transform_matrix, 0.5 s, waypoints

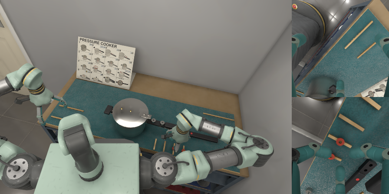R 271 -353 88, 0 0 -100, 96 -27 0, 34, tips 0 -25 133, 21 12 132, -22 12 133. L 380 293 227, 0 0 -100, 57 82 0, 130, tips 0 73 147, 63 -36 147, -63 -37 147. Base. Camera -151 -113 976, 64 -8 -76, -3 -100 7
right matrix: 0.265 0.964 -0.004 0.271 0.964 -0.265 0.002 -0.353 0.000 -0.004 -1.000 0.088; gripper: 0.034; thumb: 0.000 -0.025 0.133; index: 0.021 0.012 0.132; middle: -0.022 0.012 0.133
left matrix: -0.819 0.573 0.003 0.380 0.573 0.819 0.001 0.293 -0.002 0.002 -1.000 0.227; gripper: 0.130; thumb: 0.000 0.073 0.147; index: 0.063 -0.036 0.147; middle: -0.063 -0.037 0.147
base: 0.000 0.000 0.000

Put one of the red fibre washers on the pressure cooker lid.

right matrix: 0.266 0.964 0.001 0.271 0.964 -0.266 0.005 -0.356 0.005 0.000 -1.000 0.017; thumb: 0.000 -0.024 0.133; middle: -0.021 0.013 0.132
left matrix: -0.819 0.574 0.003 0.380 0.574 0.819 0.000 0.294 -0.002 0.001 -1.000 0.227; index: 0.063 -0.037 0.147
base: 0.000 0.000 -0.001
